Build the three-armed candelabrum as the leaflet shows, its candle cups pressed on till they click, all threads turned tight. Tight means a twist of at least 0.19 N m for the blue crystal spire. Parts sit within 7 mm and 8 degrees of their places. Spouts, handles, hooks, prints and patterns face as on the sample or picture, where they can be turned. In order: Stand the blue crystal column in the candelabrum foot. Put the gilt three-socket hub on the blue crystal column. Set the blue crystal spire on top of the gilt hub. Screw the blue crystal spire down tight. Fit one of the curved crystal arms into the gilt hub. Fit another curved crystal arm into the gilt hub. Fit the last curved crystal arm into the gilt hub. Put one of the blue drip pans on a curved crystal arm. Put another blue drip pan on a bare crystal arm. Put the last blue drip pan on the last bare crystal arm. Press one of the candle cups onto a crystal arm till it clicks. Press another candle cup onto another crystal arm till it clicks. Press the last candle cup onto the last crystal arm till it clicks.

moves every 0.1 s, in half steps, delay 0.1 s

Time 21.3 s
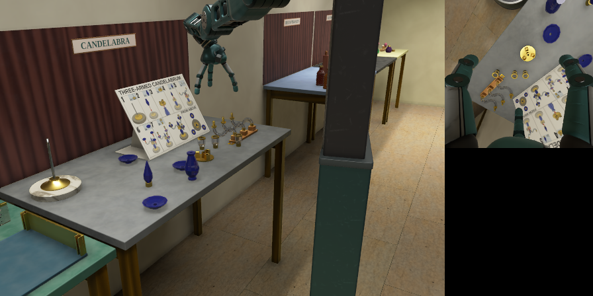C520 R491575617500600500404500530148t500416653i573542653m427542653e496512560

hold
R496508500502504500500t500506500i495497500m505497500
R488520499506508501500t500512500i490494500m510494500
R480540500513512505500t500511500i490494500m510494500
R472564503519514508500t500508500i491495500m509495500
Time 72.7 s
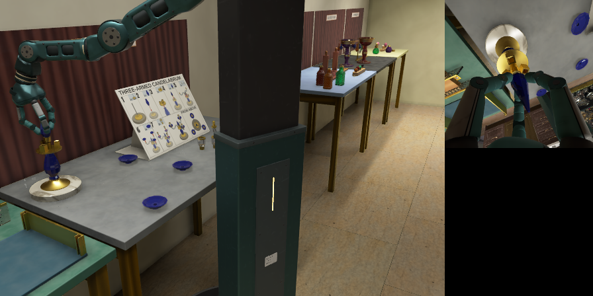C520 R355592548526597503596474511026t500479653i518510653m482511653e422521544

R500498500500490500500t500499500i501501500m499501500
R502500498500454500500t500498500i501501500m499501500
R504500498500412500500t500498500i502501500m499501500
R506500497500388500500t500495500i505503500m496502500
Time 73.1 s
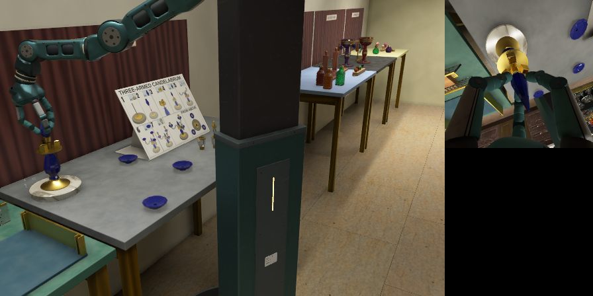C520 R355592548524597508591474531030t500477653i520512653m480512653e422521544

R506500497500382500500m496502499
R506502497500380500500i503502499
R504500498500380502500
R504500500502380502500
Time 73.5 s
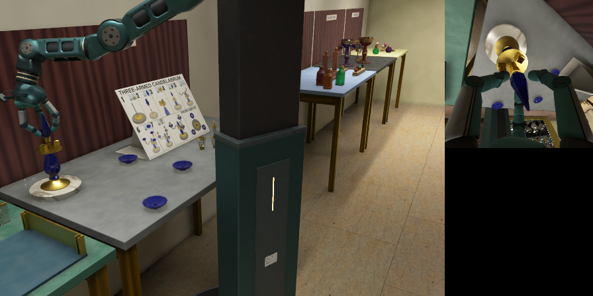C520 R356592548510597524538474589039t500472653i524514652m476514652e422520544

R504498502502380502500
R504498502502380502500
R504500502502382502500
R504500502502382502500
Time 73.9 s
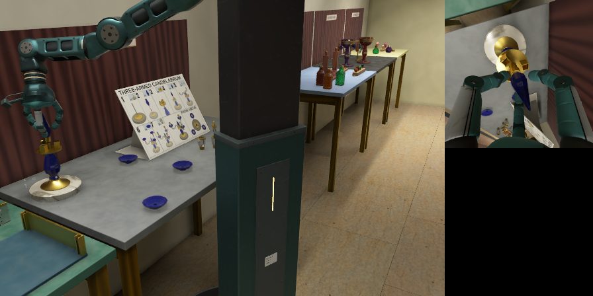C520 R356592548486596524459472587040t500472653i525514652m476514652e421519544

R504500502504382502500
R502500504504384500500
R502500504504382500500
R500496502504382500500
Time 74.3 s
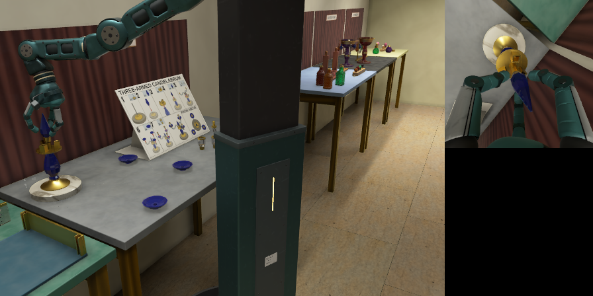C520 R356592548471596508409470528040t500472653i525514652m476514652e421519544

R502500502506382499500
R498500502506380497500
R498500502504382498500
R496498500504382498500
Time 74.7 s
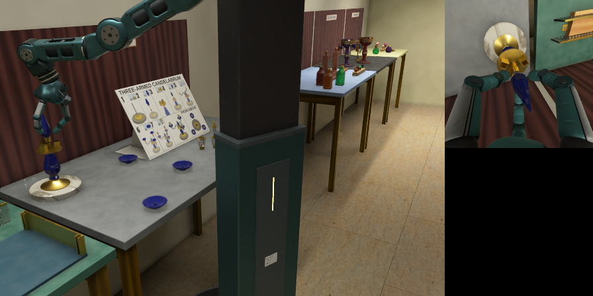C520 R356592549475596487419472449040t500472653i525514652m476514652e421518543

R498502500504382498500
R496500500504380498500
R496500500502380498500
R496500500502380498500
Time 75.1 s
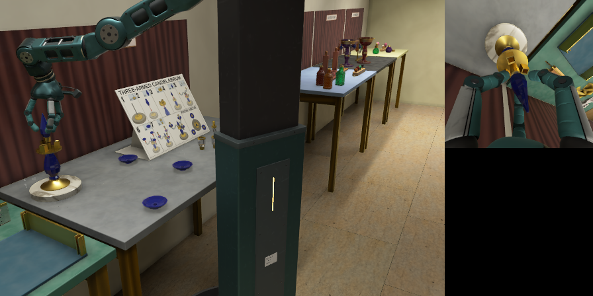C520 R356592548494596474484474405040t500472653i525514652m476514652e421519543

R496500500502382498500
R496500498502382498500
R498500498500382500500
R498500498500382500500
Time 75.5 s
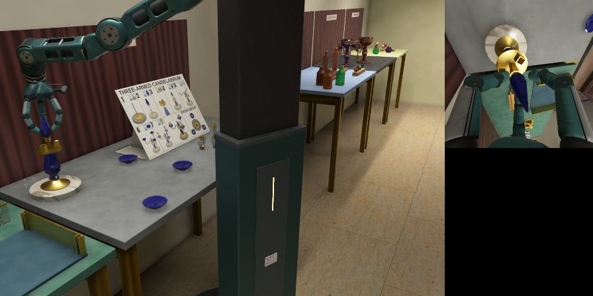C520 R356592548517597480560474424040t500472653i525514652m476514652e422520543

R498500498500390502500
R498498498500428502500
hold
R500500502500496500500
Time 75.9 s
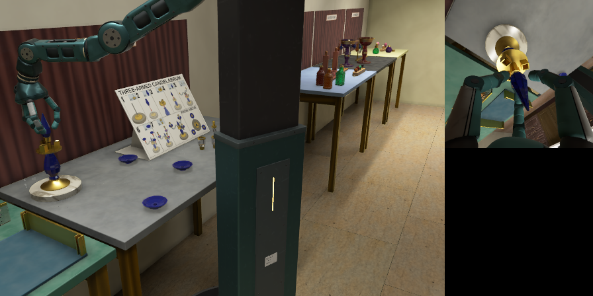C520 R355592548525597493593475474040t500472653i525514652m476514652e423522543

hold
hold
Rt500504499i498499500m502499500
R500500502500508500500t500506499i497498500m504498500
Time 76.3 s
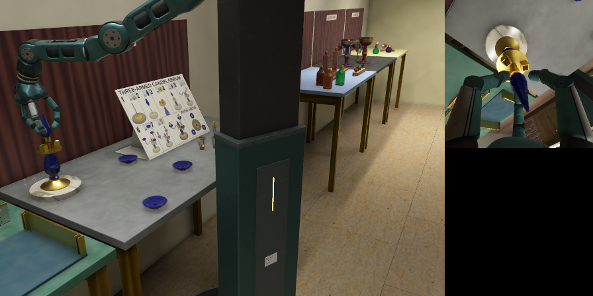C520 R355592548525597493593474474039t500473653i524514652m476514652e423522543

R502500502500546500500i497498500
R502500504500588498500t500504500i497498500m504498500
R504500504500614498500t500499500i497498500m504498500
R504500504500618500500i497498500m504498500
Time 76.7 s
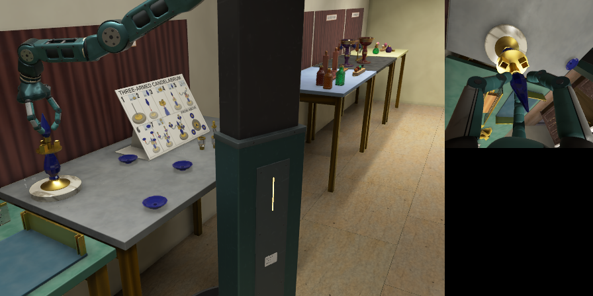C520 R355592549519596481568473432030t500477653i521512652m480511652e422520543

R506500501500620502500i496498500m499500500
R504500502500618502500
R504500502500620502500i496498500
R504500502500620502500i496498500
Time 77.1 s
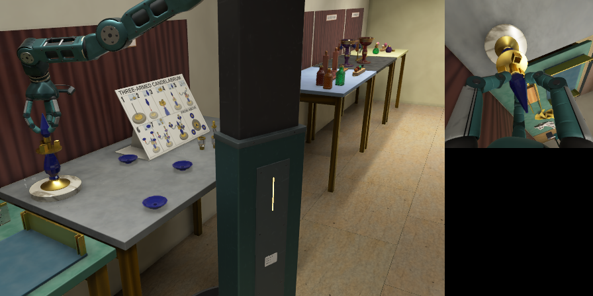C520 R356592548497596474495474404030t500476652i518510652m479512653e421519543

R504500500498620502500t500503499i497498498m505497498
R504500498496618502500t500506498i493496496m510494496
R502500498496618502500t500509497i488493494m514492494
R502500498496618502500t500508497i488493494
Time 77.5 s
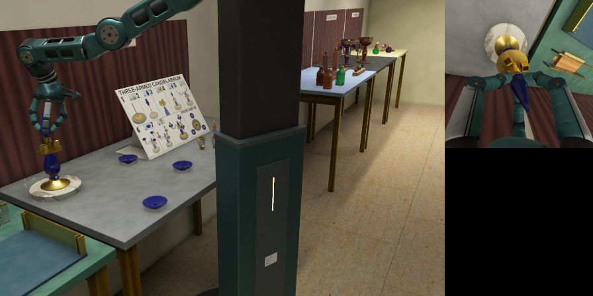C520 R356592548476596484425472440026t500478652i517510652m481511652e421519543

R502498498496618500500
R500498498494618501500
R500498498494618501500
R500498498494618501500
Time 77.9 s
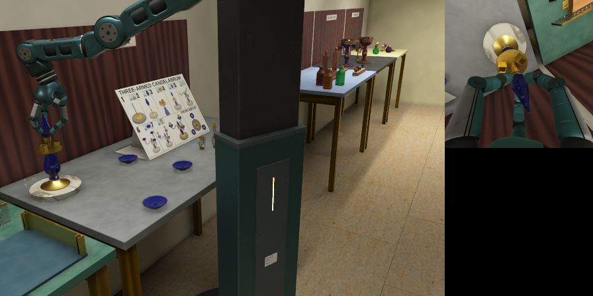C520 R356592548471596505406471516026t500479651i517510652m481511652e421518543

R498498498494620501500
R498498500494620501500
R498498500496620500500
R498498500496620498500
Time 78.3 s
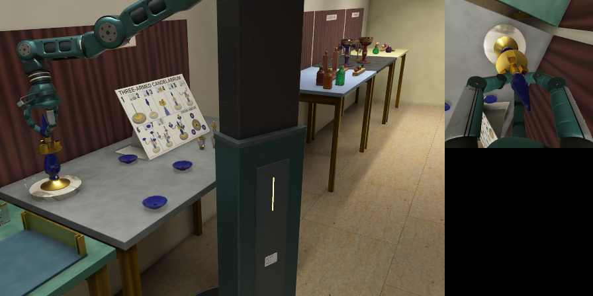C520 R356592548484596523449472581026t500479651i517510652m481511652e421518544

R498498502496620498500
R498498502496620500500
R498500502498620500500m511495494
R498500504498620500500m511495495
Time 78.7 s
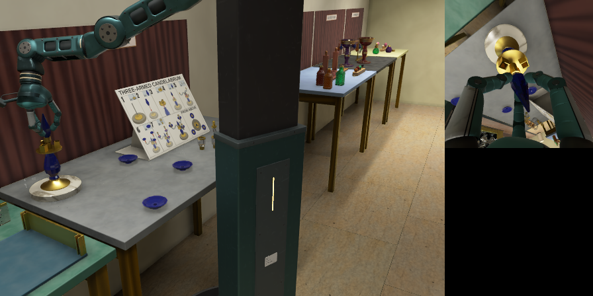C520 R355592548507596525526474593025t500478652i517510652m482511652e421518544

R498498504500622500500i487492493m511495495
R498500504500622502500m511495495
R500500504500620502500m512495495
R502498504500610502500i488493494m512495495
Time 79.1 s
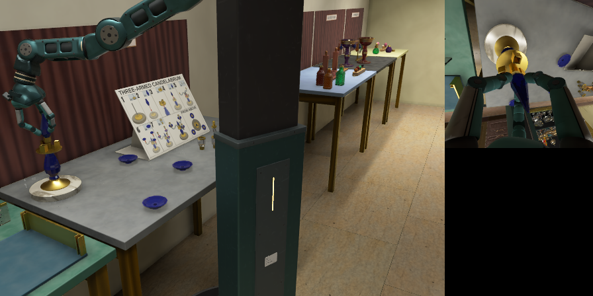C520 R355592548524596511587473541026t500478652i517510652m482511652e422520544

R502498502500572502500m512495495
Rm512495495
R502498500502506502500m512495495
Rm512495495
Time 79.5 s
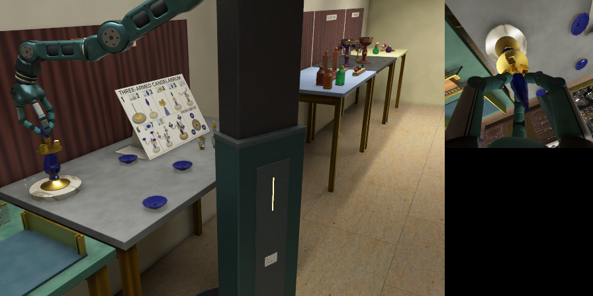C520 R355592548526597503596474511026t500478652i517510652m481511652e423521544

Rm512495495
R502498500500500500500m512495495
Ri488492494m512495495
Ri488492494m512495495
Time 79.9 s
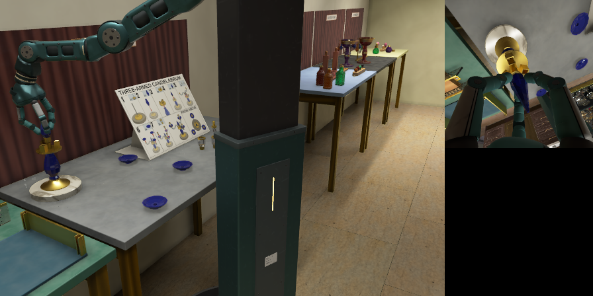C520 R355592548526596503596474510026t500478652i517510652m481511652e422521544

Ri488492494m512495495
Rt500506498i490493495m511496496
Rt500503499i496497498m504498498
R502498498500498500500t500499500i501500500m499500500
R504498498500496500500t500499500
R502500498500494502500t500498500i501501500m499501500
R502500498500460502500t500498500i502501500m498501500
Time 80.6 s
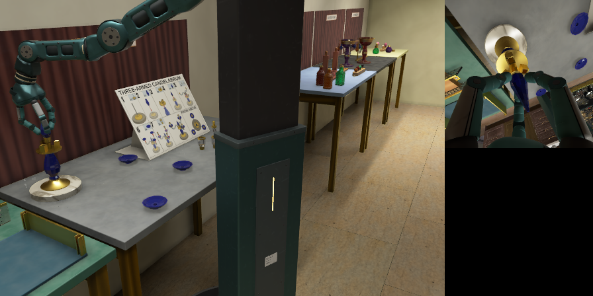C520 R355592548526596503596474512029t500476652i518511653m480511653e423522544

R502498496500418502500t500497500i503502500m497502500
R502496496500390504500
R502496498500382504500i504502500m497501500
R502496500502380504500
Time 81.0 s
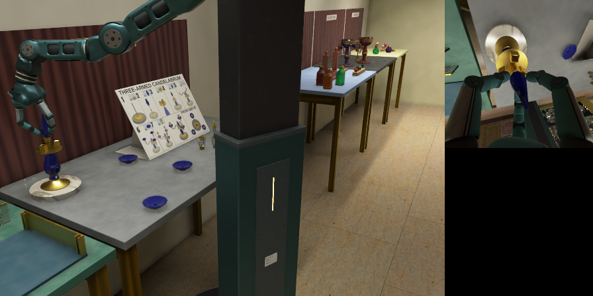C520 R356592548518597517574475562036t500473652i521512653m477513653e424523544

R502496500502380502500
R504498500502380502500
R504498500504382502500
R504500502504382504500
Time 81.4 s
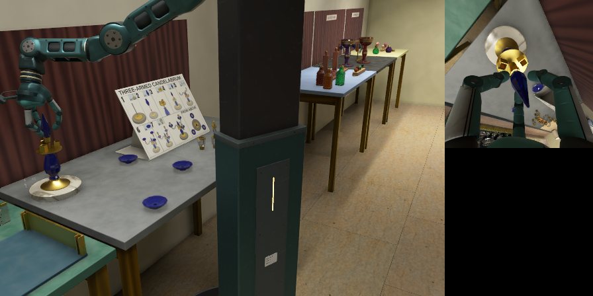C520 R356591548497596526502474597039t500472652i524514653m476514653e423523544

R504500502504382502500
R504500502506382501500
R502498502506382499500
R502500502506382499500
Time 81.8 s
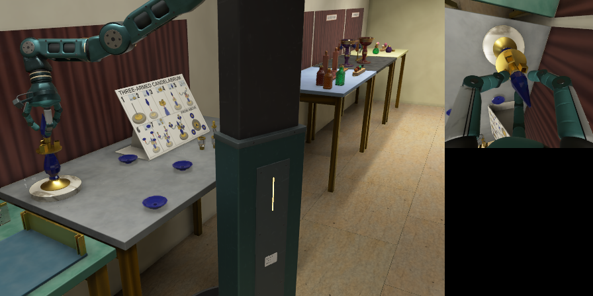C520 R356591548475595518431470565039t500472652i524514653m476514653e423522544

R500498502506382499500
R500500502506382499500
R500498502506382499500
R500500502506382499500
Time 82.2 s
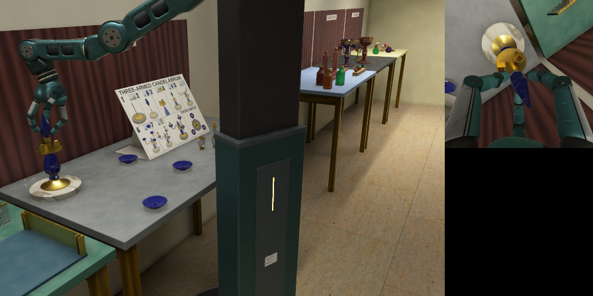C520 R356591548469595497405469491039t500472652i524514653m476514653e422521543

R500502502508382499500
R498500502508382499500
R496500500506382497500
R496498500506382497500
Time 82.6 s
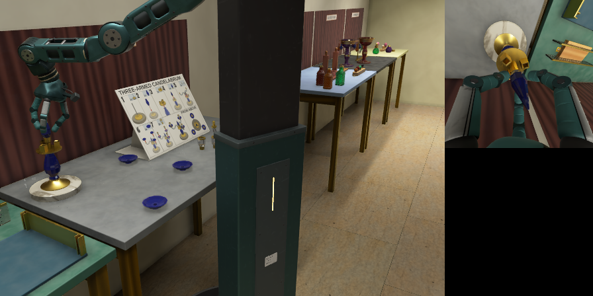C520 R356591549480596479444471422039t500472652i524514653m476514653e423522543

R496498500506382497500
R496500500504382498500
R496500500504382498500
R496500498502380498500
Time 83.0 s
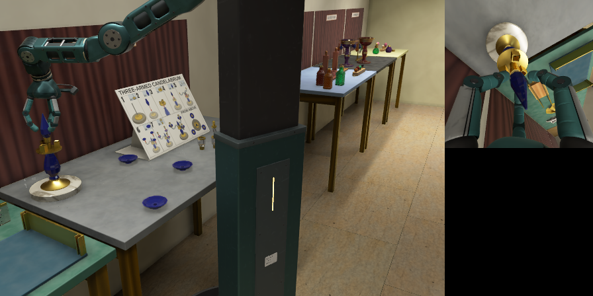C520 R356591548503597474520474406039t500472652i524514653m476514653e423522543

R498500498502382498500
R498500498502382498500
R498500498502384498500
R498500498500420500500
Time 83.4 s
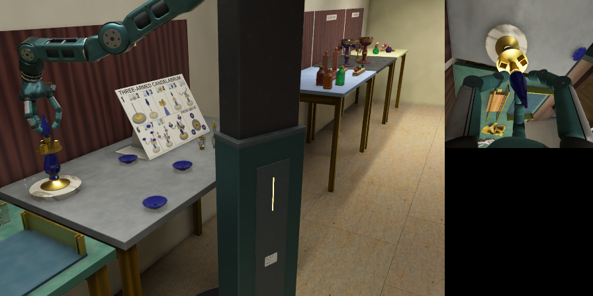C520 R356591548522597487584474452039t500472652i524514653m476514653e423522543

R498500500500464500500
hold
hold
R502500502t500501500i498499500m502499500
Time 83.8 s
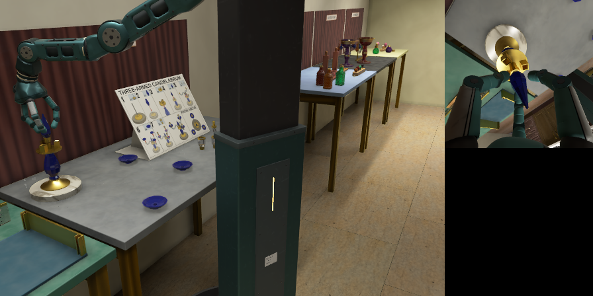C520 R355591548525597493593474475039t500472652i524514653m476514653e422521543

R502500502500502500500t500504500i495497500m505497500
Rt500504500
R500500500500502500500t500504500i495497500m505497500
R500500500t500504500i495497500m505497500
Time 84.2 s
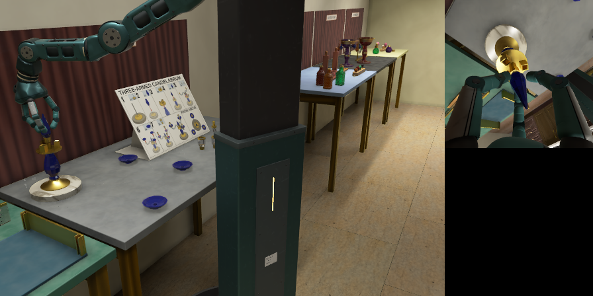C520 R355591548525597493593474474030t500476652i519511653m480511653e423521543

Rt500499500i498499500m502499500
R500500500500502500500t500512495i484490491m516491491
R500502500500506500500t500525486i469482477m531482477
R500500502500514502500t500534479i460477465m540477465
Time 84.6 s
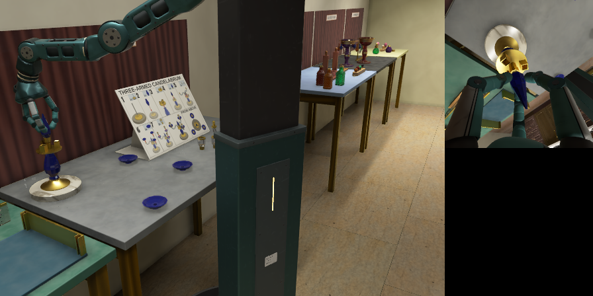C520 R356591548525597492592474472024t500479652i517510652m483510652e422521543

R500498502500526502500t500532480
R500498502500548500500i462478466
R500498504500570500500m538478467
R502498504498582502500
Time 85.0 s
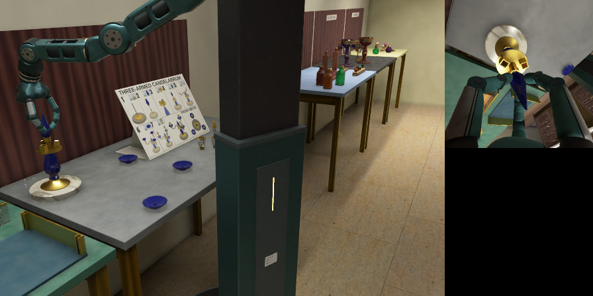C520 R356591548521597485579475445023t500479651i516509652m483510652e423522543

R502498504498584502500
R502498504498584502500
R502498504500584500500
R502498504498584500500
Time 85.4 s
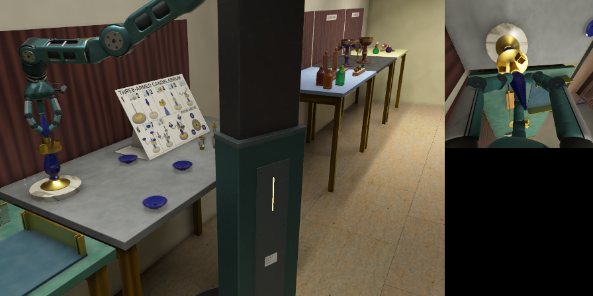C520 R356591548506597476535475410023t500479651i516509652m483510652e424523543

R502498504498584502500
R504498504496584502500
R504498504496584502500
R504498504496584500500
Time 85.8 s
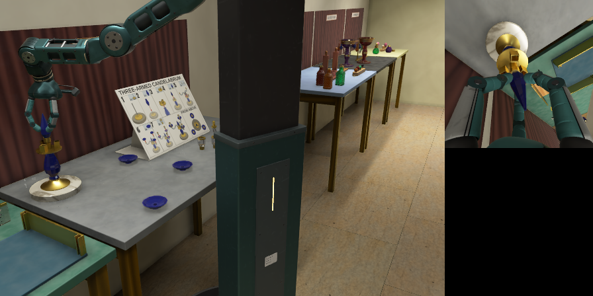C520 R356591548489596475479473406023t500479651i516509652m483510652e424524542

R504498502496584500500
R504498502494584501500
R504498502494582501500
R504500502494582501500
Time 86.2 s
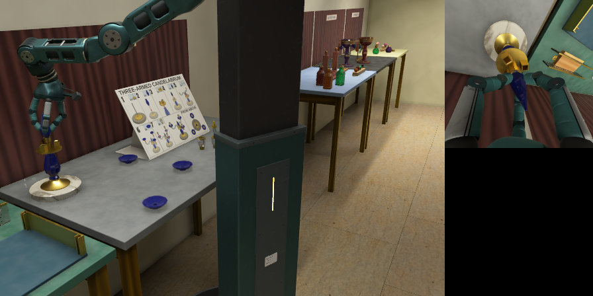C520 R356591548476596483431471434023t500479651i516509652m483510652e423522542

R504500502494584501500
R504498502494584501500
R504500502494584501500
R504500502494584501500
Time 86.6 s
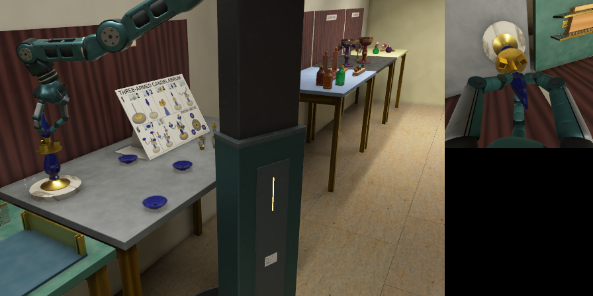C520 R356591548470595497406470484023t500479651i516509652m483510652e422520543

R504500500494584503500
R504500500494582503500
R504500500494582503500
R504500500492584501500
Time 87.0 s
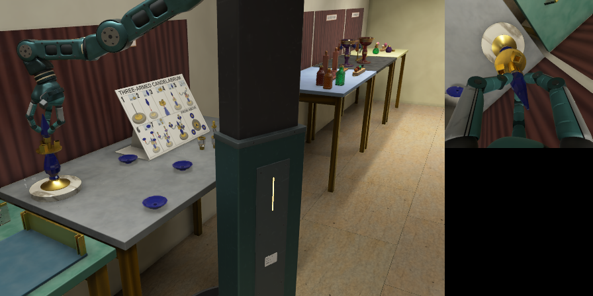C520 R356591548472595512414469540023t500479651i516509652m483510652e422521543

R504500500494584501500
R504500500494584501500
R502500498494584503500
R502502498494584501500
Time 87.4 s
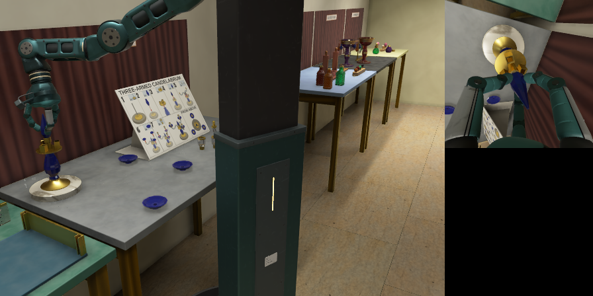C520 R355591548482596523451471582023t500479651i516509652m483510652e423522544

R502502500496584500500
R502508500496584500500
R502512498496580500500
R502514498496562498500
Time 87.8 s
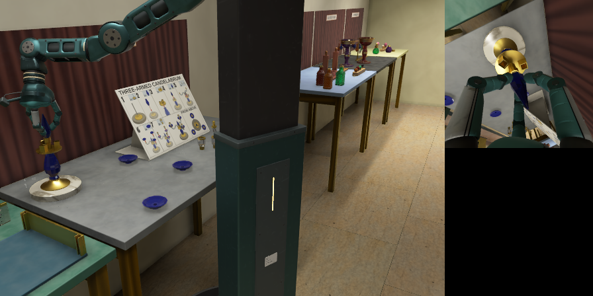C520 R355592548497596526505474596023t500479651i516509652m484510651e423522544

R502516498498542498500
R502518498500530498500
R502520498500526500500
R502520498500526500500
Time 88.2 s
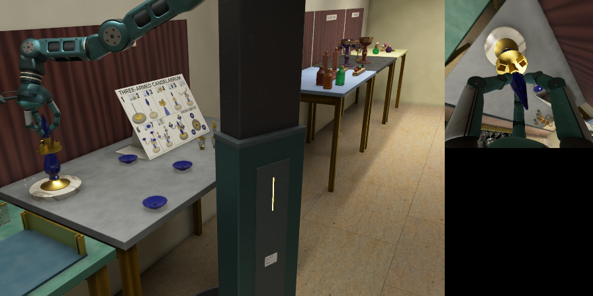C520 R355592548504597525529475592023t500480651i516509652m483510651e422521545

R502522498498526498500
R502522498498526498500
R502522498500526498500
R502522498500524498500
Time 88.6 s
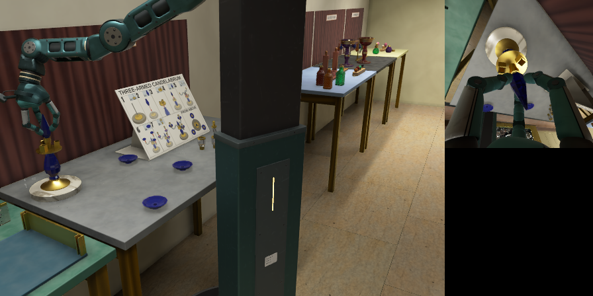C520 R355592548509597522546476585023t500479651i516509651m484510651e423521545

R502522498500524498500
R502522498500524498500
R502522498500528496500
R500522498500542496500
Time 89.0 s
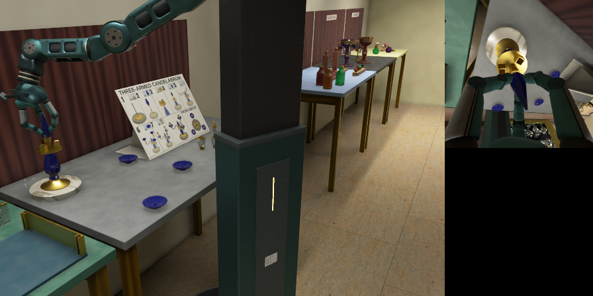C520 R355592548513597520561476575023t500479651i516509651m484510651e423521544

R500522500500556496500
R500522500500562496500
R500522500500558496500
R500522498500536498500
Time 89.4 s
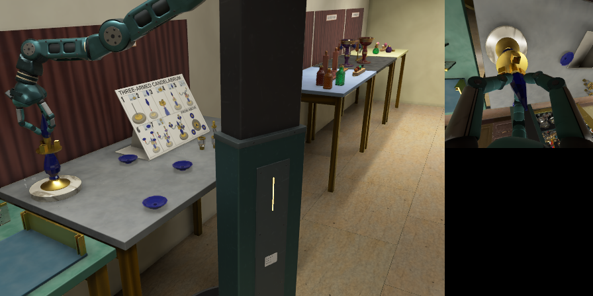C520 R355592548521597512586476545023t500480651i516509651m483510651e422520544

hold
hold
hold
R500512498t500517492i478487487m522487487
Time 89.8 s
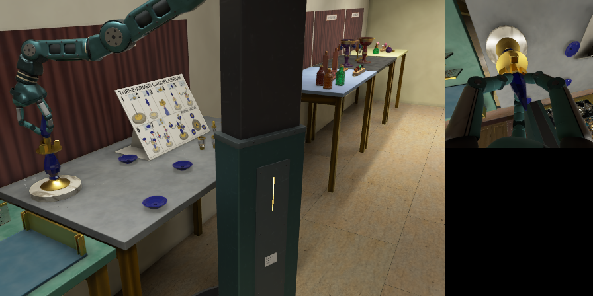C520 R355592548521597511588476540023t500480651i516509651m483510651e423521544

R502502500t500499500i499500500m501500500
R502502500i501500500m499500500
R502502500t500499500i501500500m499500500
R502502500500498498500t500499500i501500500m499500500
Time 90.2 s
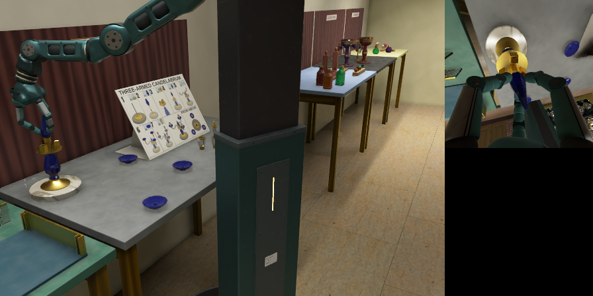C520 R355592548522597511588475540028t500477651i518511652m481511652e424523544

R504502500500490500500t500498500i501501500m499501500
R504502498500452500500t500497499i502501499m498501499
R504502496502412502500
R502500496502388504500
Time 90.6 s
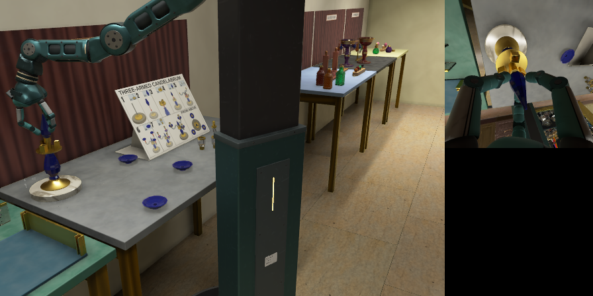C520 R356592548518597518571475565032t500474650i520512651m480512651e424523544

R504498496502380504500
R504498498504380504500t500500501i503502501m497501501
R504498498504380504500t500500502
R504500500504382502500
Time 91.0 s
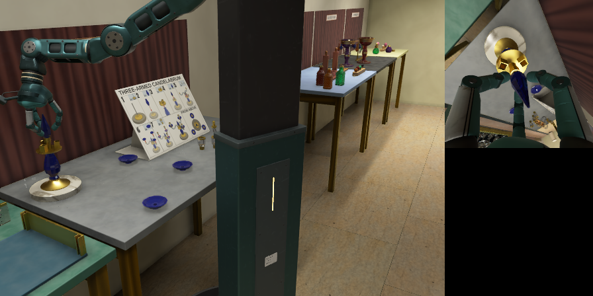C520 R356592548495596527499473596036t500473651i522513652m478513652e424524544

R502500502506382501500t500499501
R502500502506382499500i501501500m499501500
R504500502506382499500
R502498502506382499500
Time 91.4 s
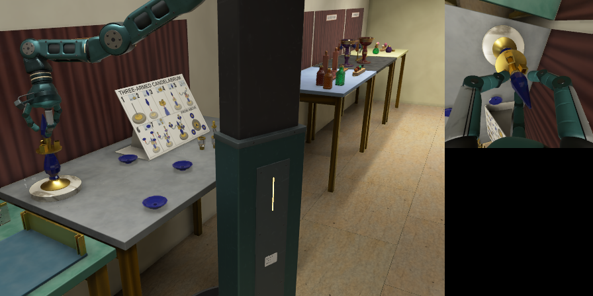C520 R356592548475595517428470563038t500473652i524514652m476514652e423522544

R502500504506382499500
R500498502506382499500
R500500502506382499500
R498500502508382499500
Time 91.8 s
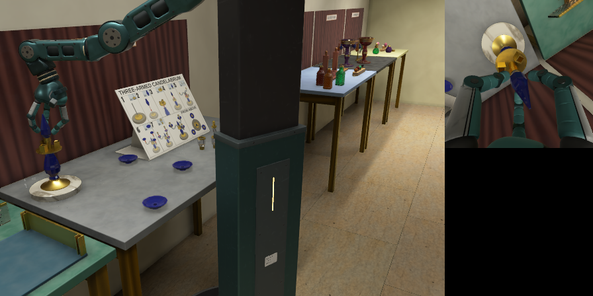C520 R356591548469595496406469487039t500473652i524514652m476514652e423521543

R498500502508382499500
R498500502506380499500
R498500502506382499500
R498500500506382499500
